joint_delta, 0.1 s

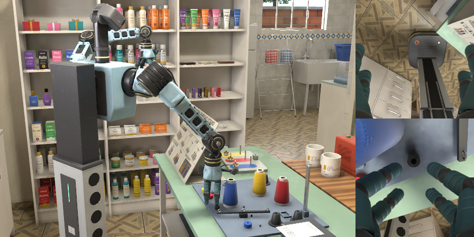R joints 67 135 -120 110 92 -42 120, 62 -575 53, 0 0 -100, -87 -50 0, 28, tips 19 -22 131, 19 22 131, -19 22 131, -19 -22 131. L joints 129 34 -107 88 -59 97 -39, 472 146 417, 0 0 -100, 0 -100 0, 112, tips 19 66 131, 19 -66 131, -19 -66 131, -19 66 131. Torso joints 735. Base. Camera -1008 -1306 672, 75 62 -24, 64 -77 -1

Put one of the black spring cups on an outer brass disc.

R504491489495495508506501t500500500i500501500m500500500r500500500 B500500500
